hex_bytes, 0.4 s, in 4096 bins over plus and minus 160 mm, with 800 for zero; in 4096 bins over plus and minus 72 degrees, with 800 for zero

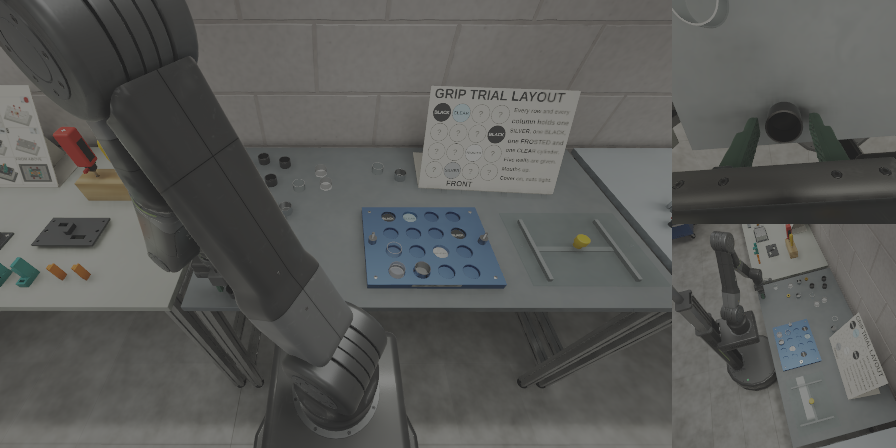R -240 641 366, 0 100 0, 100 0 0, 52. Base. Head 0 49. Camera 670, 0 75 66, 100 0 0

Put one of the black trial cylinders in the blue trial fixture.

809806817800800800B08800800800800800
